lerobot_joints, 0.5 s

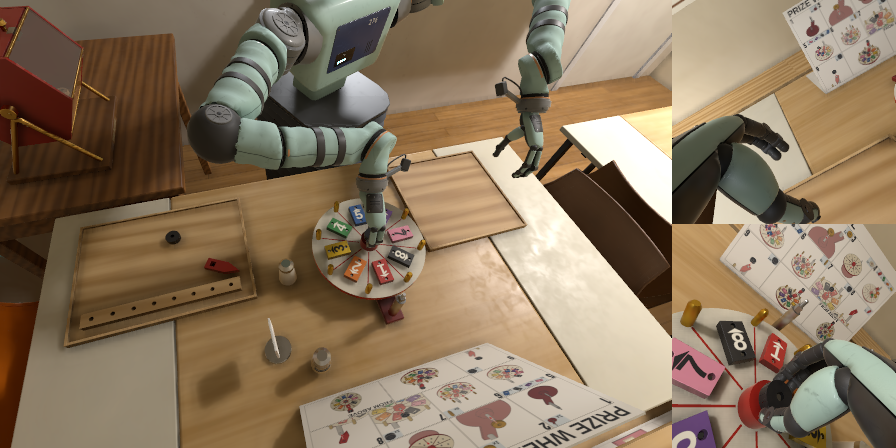R joints 77 78 -75 127 82 -108 147, 491 -288 98, 0 2 -100, 77 -64 -1, 24, tips 12 21 104, 18 58 105, 3 58 105. L joints 114 55 -101 98 -107 40 -128, 596 43 192, -9 -28 -96, -94 33 -1, 57, tips 13 -4 104, 18 -74 105, 4 -74 105. Torso joints 162. Base. Camera 685 -635 706, -37 42 -83, 68 73 7
{"right_j1.pos": 77.2, "right_j2.pos": 77.8, "right_j3.pos": -74.5, "right_j4.pos": 127.0, "right_j5.pos": 82.0, "right_j6.pos": -107.5, "right_j7.pos": 147.0, "right_grip.pos": 30, "right_thumb_x.pos": 12.4, "right_thumb_y.pos": 21.3, "right_thumb_z.pos": 104.4, "right_index_x.pos": 18.1, "right_index_y.pos": 58.1, "right_index_z.pos": 105.2, "right_middle_x.pos": 3.2, "right_middle_y.pos": 57.5, "right_middle_z.pos": 104.9, "left_j1.pos": 114.4, "left_j2.pos": 55.4, "left_j3.pos": -100.6, "left_j4.pos": 97.5, "left_j5.pos": -106.7, "left_j6.pos": 39.5, "left_j7.pos": -128.5, "left_grip.pos": 71, "left_thumb_x.pos": 12.7, "left_thumb_y.pos": -4.2, "left_thumb_z.pos": 104.3, "left_index_x.pos": 17.7, "left_index_y.pos": -74.2, "left_index_z.pos": 105.0, "left_middle_x.pos": 3.7, "left_middle_y.pos": -74.3, "left_middle_z.pos": 105.4, "t1.pos": 162.0, "forward.pos": 0.0, "left.pos": 0.0, "turn_left.pos": 0.0}

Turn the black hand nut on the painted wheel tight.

{"right_j1.pos": 80.0, "right_j2.pos": 74.6, "right_j3.pos": -76.6, "right_j4.pos": 124.9, "right_j5.pos": 88.9, "right_j6.pos": -116.3, "right_j7.pos": 159.2, "right_grip.pos": 11, "right_thumb_x.pos": 15.7, "right_thumb_y.pos": 33.2, "right_thumb_z.pos": 101.3, "right_index_x.pos": 17.2, "right_index_y.pos": 51.5, "right_index_z.pos": 103.5, "right_middle_x.pos": 3.3, "right_middle_y.pos": 54.4, "right_middle_z.pos": 104.2, "left_j1.pos": 114.4, "left_j2.pos": 55.4, "left_j3.pos": -100.6, "left_j4.pos": 97.5, "left_j5.pos": -106.6, "left_j6.pos": 39.5, "left_j7.pos": -128.6, "left_grip.pos": 72, "left_thumb_x.pos": 12.8, "left_thumb_y.pos": -4.2, "left_thumb_z.pos": 104.2, "left_index_x.pos": 17.6, "left_index_y.pos": -74.4, "left_index_z.pos": 105.0, "left_middle_x.pos": 3.8, "left_middle_y.pos": -74.5, "left_middle_z.pos": 105.4, "t1.pos": 162.1, "forward.pos": -0.1, "left.pos": 0.0, "turn_left.pos": 0.0}
